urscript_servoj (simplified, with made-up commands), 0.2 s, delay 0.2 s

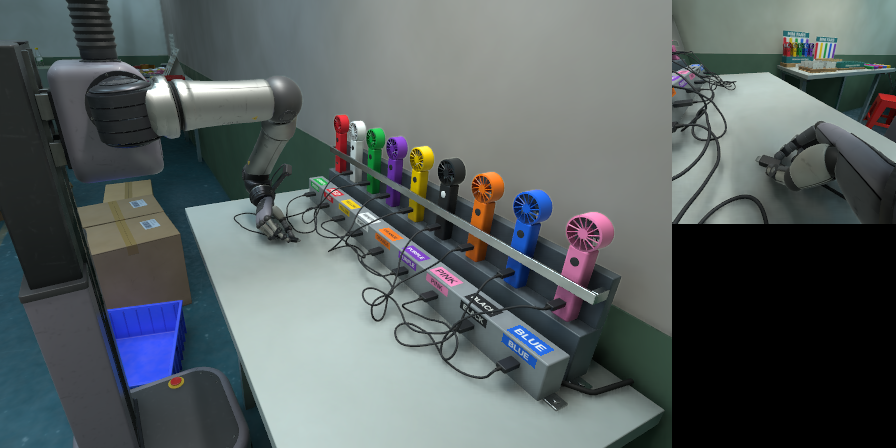R joints 94 -1 43 98 99 99 69, 368 -105 811, 48 -56 -68, -76 -65 0, 1, tips 14 30 104, 13 50 106, 6 37 60, -9 34 53. Torso joints 765. Base. Camera 30 -934 1269, 45 78 -43, 87 -49 1
servoj([1.6479, -0.0144, 0.7421, 1.7086, 1.7244, 1.7209, 1.2107])
rq_move(251)
set_thumb([0.014, 0.030, 0.104])
set_index([0.013, 0.050, 0.106])
set_middle([0.006, 0.037, 0.060])
set_ring([-0.009, 0.034, 0.053])
set_torso([0.765])
set_base([0.000, 0.000, 0.0000])

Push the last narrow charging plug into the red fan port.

servoj([1.6631, -0.0162, 0.7461, 1.7252, 1.7157, 1.7243, 1.1997])
rq_move(255)
set_thumb([0.014, 0.039, 0.101])
set_index([0.015, 0.040, 0.102])
set_middle([0.006, 0.037, 0.054])
set_ring([-0.009, 0.034, 0.049])
set_base([0.000, 0.000, -0.0001])
